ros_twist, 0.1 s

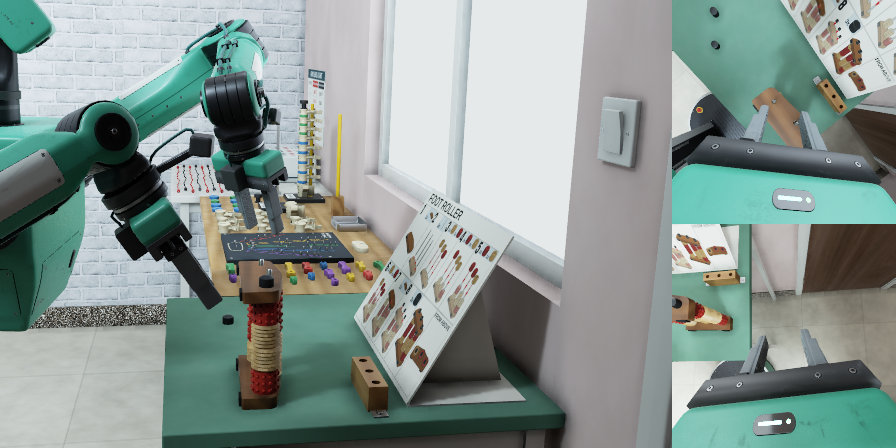R 412 -398 253, 54 13 -83, 25 -97 0, 49. L 469 -40 258, 23 25 -94, 75 -66 0, 46. Camera 499 -1319 523, 6 98 -20, 100 -6 3

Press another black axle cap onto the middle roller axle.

right_twist: {linear: {x: 0.000, y: 0.000, z: 0.000}, angular: {x: 0.00, y: 0.00, z: 0.00}}
right_gripper: {position: 0.049}
left_twist: {linear: {x: -0.012, y: 0.198, z: -0.111}, angular: {x: -0.01, y: 0.00, z: 0.06}}
left_gripper: {position: 0.046}
